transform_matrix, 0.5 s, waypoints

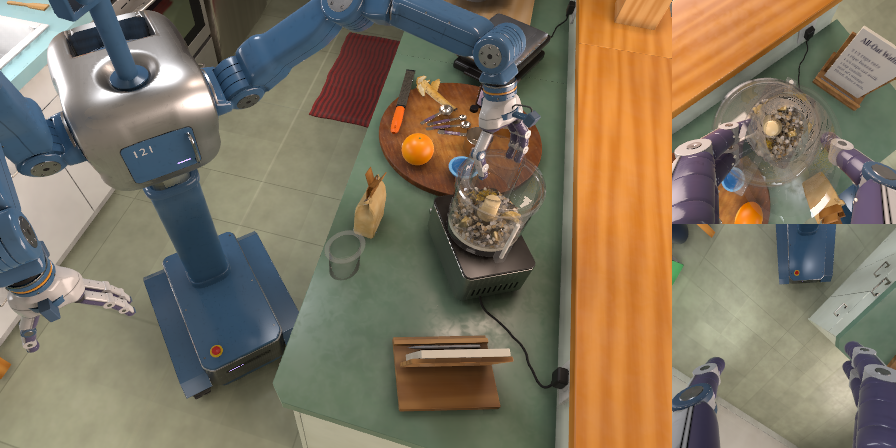R 547 -225 379, 0 0 -100, 0 100 0, 126, tips 0 -75 146, 12 74 147, -12 74 147. L 584 603 371, 35 6 -94, 10 -99 -2, 70, tips 0 49 145, 12 -37 147, -12 -38 147. Camera 1022 -19 1101, -51 28 -81, 47 88 0
right matrix: -1.000 0.000 -0.003 0.547 0.000 1.000 0.000 -0.225 0.003 0.000 -1.000 0.379; gripper: 0.126; thumb: 0.000 -0.075 0.146; index: 0.012 0.074 0.147; middle: -0.012 0.074 0.147
left matrix: 0.931 0.105 0.349 0.584 0.090 -0.994 0.057 0.603 0.353 -0.021 -0.935 0.371; gripper: 0.070; thumb: 0.000 0.049 0.145; index: 0.012 -0.037 0.147; middle: -0.012 -0.038 0.147

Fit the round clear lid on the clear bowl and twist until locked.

right matrix: -1.000 0.000 -0.001 0.546 0.000 1.000 0.000 -0.225 0.001 0.000 -1.000 0.379
left matrix: 0.936 0.016 0.352 0.581 0.008 -1.000 0.024 0.603 0.352 -0.020 -0.936 0.370; gripper: 0.055; thumb: 0.000 0.014 0.139; index: 0.012 -0.009 0.139; middle: -0.012 -0.008 0.139
